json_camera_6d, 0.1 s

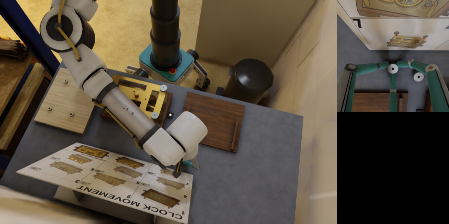R 44 158 884, 0 38 92, -70 -66 27, 19, tips 0 -16 199, 14 8 199, -13 8 199. Base. Camera 872, 0 -38 -93
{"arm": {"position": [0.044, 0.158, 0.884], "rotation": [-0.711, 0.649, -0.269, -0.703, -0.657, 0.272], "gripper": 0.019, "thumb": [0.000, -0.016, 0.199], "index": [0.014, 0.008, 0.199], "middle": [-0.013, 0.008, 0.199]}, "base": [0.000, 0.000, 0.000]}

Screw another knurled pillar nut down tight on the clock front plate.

{"arm": {"position": [0.045, 0.148, 0.858], "rotation": [-0.712, 0.649, -0.269, -0.703, -0.657, 0.272], "gripper": 0.004, "thumb": [0.000, -0.009, 0.197], "index": [0.004, 0.003, 0.195], "middle": [-0.004, 0.002, 0.195]}, "base": [0.000, 0.000, 0.000]}
